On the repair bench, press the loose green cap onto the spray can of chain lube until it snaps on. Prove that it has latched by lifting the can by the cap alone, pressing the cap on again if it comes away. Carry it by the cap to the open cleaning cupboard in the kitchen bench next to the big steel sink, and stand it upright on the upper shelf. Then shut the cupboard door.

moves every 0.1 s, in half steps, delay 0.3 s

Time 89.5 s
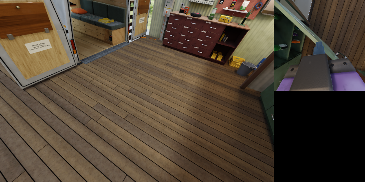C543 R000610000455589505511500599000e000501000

R526554459502498500500
R533522444500496502500
R536504443500490502500
R529500443500486500500
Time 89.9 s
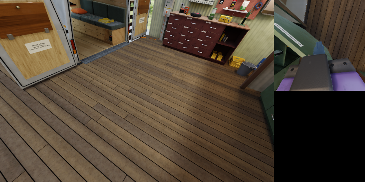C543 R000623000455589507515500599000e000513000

R530498439500484500500
R534498432500480500500
R536498422500476500500
R536496416498472500500
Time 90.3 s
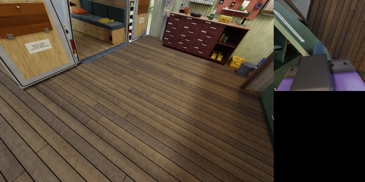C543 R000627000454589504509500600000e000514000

R534496413498468500500
R528496414498464500500
R523496409498462502500
R523496401497462503500
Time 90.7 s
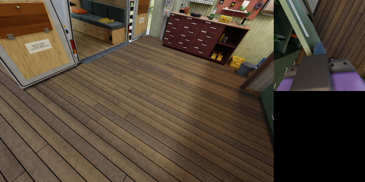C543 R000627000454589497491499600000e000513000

R520496396497464503500
R516498393497464505500
R512502392494466509500
R509504391494468509500
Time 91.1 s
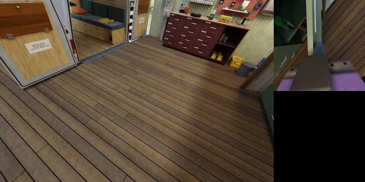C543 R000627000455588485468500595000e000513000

R501506396491472510500
R496508401491478510500
R492510408491482510500
R489512413491484510500
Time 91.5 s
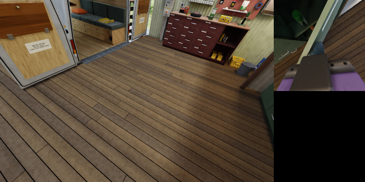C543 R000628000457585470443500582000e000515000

R485516423491488510500
R485518433492492508500
R485520439492496506500
R484522445492496506500
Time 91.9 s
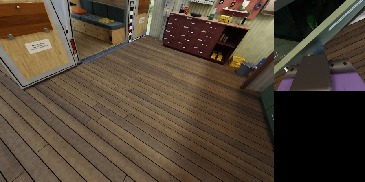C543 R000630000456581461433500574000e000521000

R483518449492496506500
R483516457495498505500
R486514462495498505500
R487510466495498505500
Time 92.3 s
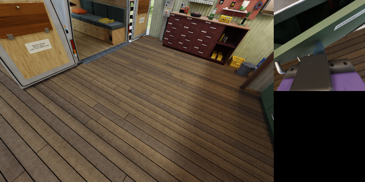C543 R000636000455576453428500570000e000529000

R488506471
R491506475497498503500
R494504482
R495502487498500502500
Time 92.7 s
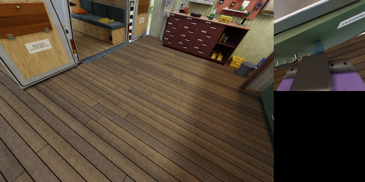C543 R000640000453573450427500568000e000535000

hold
R502498498
hold
hold
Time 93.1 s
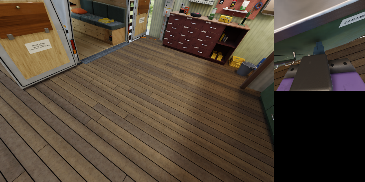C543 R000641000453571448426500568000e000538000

R512488519500500502540
R524480538500500500540
R530474548500500500540
R531472552500500500540
R535470555500500500540
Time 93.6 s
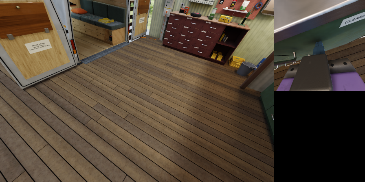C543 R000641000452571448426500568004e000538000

R533470553500498500540
R532474548500500500540
R527478541500500500540
R521480532500500500536
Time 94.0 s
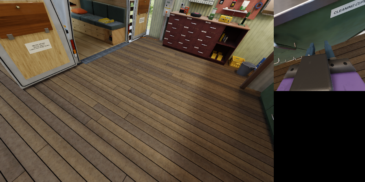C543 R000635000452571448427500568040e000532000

R517486526
R509492514e502496500
hold
hold
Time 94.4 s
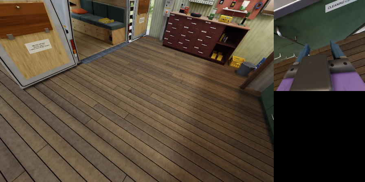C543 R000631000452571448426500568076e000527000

R502496500
hold
hold
hold
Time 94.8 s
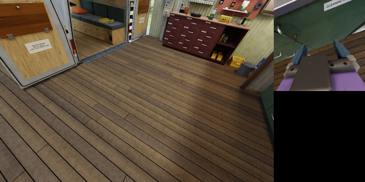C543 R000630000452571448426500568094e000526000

hold
hold
hold
hold
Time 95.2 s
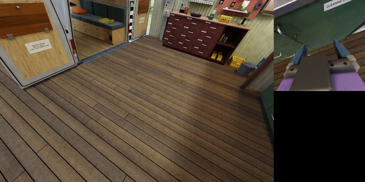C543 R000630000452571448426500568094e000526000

hold
hold
hold
hold
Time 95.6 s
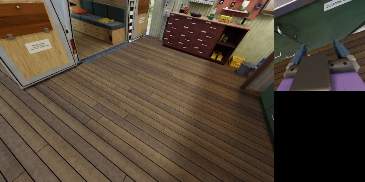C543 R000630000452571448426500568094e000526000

done
